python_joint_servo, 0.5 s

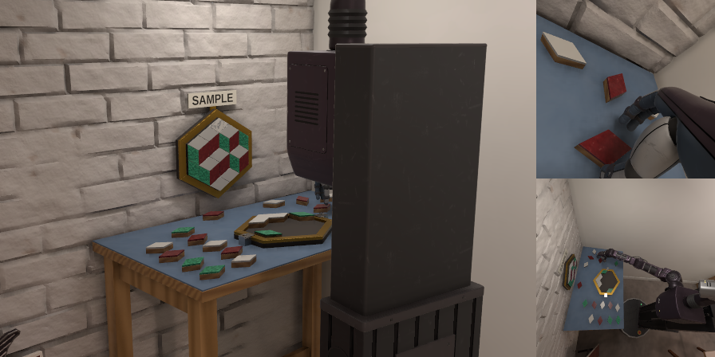R joints 45 35 -23 51 29 -55 19, 626 -402 38, 0 0 -100, 93 -37 1, 48, tips 13 9 104, 20 70 106, 6 70 106, -8 33 55, -18 33 50. Torso joints 730. Base. Camera -828 720 494, 82 -53 -21, -54 -84 0
arm.servo_j([0.784, 0.605, -0.408, 0.885, 0.505, -0.956, 0.336])
arm.gripper.move(0.048)
arm.move_thumb(0.013, 0.009, 0.104)
arm.move_index(0.020, 0.070, 0.106)
arm.move_middle(0.006, 0.070, 0.106)
arm.move_ring(-0.008, 0.033, 0.055)
arm.move_little(-0.018, 0.033, 0.050)
torso.move(0.730)
base.move(0.000, 0.000, 0.000)

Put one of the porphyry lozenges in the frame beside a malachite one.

arm.servo_j([0.791, 0.577, -0.412, 0.795, 0.515, -0.890, 0.296])
arm.gripper.move(0.038)
arm.move_thumb(0.013, 0.014, 0.104)
arm.move_index(0.020, 0.066, 0.106)
arm.move_middle(0.006, 0.065, 0.106)
arm.move_little(-0.017, 0.033, 0.050)
